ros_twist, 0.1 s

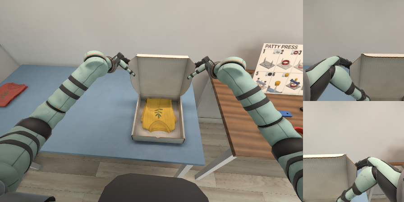R 598 -141 317, 26 65 -71, 93 -37 0, 81, tips 13 -11 103, 18 88 105, 3 89 105. L 597 151 317, 27 -65 -71, -93 -38 0, 81, tips 12 10 103, 18 -89 104, 3 -89 105. Base. Head 5 50. Camera 78 7 715, 63 6 -78, 9 -100 0

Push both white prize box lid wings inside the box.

right_twist: {linear: {x: 0.012, y: 0.001, z: -0.005}, angular: {x: 0.00, y: 0.00, z: 0.00}}
right_gripper: {position: 0.080}
right_thumb: {thumb_x: 0.000, thumb_y: 0.000, thumb_z: 0.000}
right_index: {index_x: 0.000, index_y: 0.000, index_z: 0.000}
right_middle: {middle_x: 0.000, middle_y: 0.000, middle_z: 0.000}
left_twist: {linear: {x: 0.012, y: -0.001, z: -0.006}, angular: {x: 0.00, y: 0.00, z: 0.00}}
left_gripper: {position: 0.081}
left_thumb: {thumb_x: 0.000, thumb_y: 0.000, thumb_z: 0.000}
left_index: {index_x: 0.000, index_y: 0.000, index_z: 0.000}
left_middle: {middle_x: 0.000, middle_y: 0.000, middle_z: 0.000}
cmd_vel: {linear: {x: 0.000, y: 0.000}, angular: {z: 0.00}}
head: {pan: 0.00, tilt: 0.00}
